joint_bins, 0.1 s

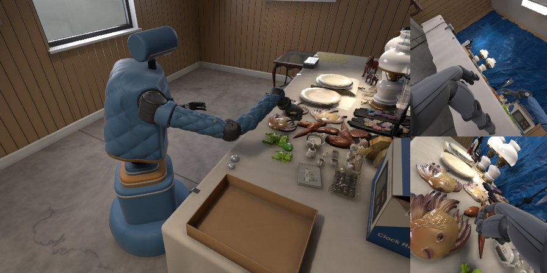R joints 86 24 -55 65 43 -66 28, 800 -196 800, 11 1 -99, 99 10 11, 0, tips 35 77 94, 30 110 121, 6 40 65, -13 38 59. L joints -16 65 -30 109 45 55 84, 387 274 701, 33 -93 18, -93 -35 -9, 96, tips 17 13 122, 29 -106 123, 6 -107 125, -18 -107 121. Torso joints 164. Camera 159 -1148 1455, 16 81 -56, 98 -21 -3

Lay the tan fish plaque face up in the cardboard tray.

129 126 128 121 130 130 124 0 128 128 128 128 128 128 128 128 128 128 128 128 128 128 128 128 128 128 128 255 128 128 128 128 128 128 128 128 128 128 128 128 128
